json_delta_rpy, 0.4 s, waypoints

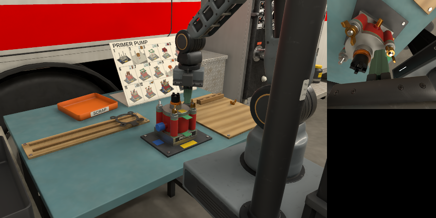R 374 51 145, 0 0 -100, -65 -76 0, 0. Base. Camera -315 539 466, 80 -46 -39, -50 -87 1

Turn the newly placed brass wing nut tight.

{"arm": {"position": {"x": 14.9, "y": -22.0, "z": 7.5}, "rotation": {"roll": 0.0, "pitch": 0.0, "yaw": 0.1}}}
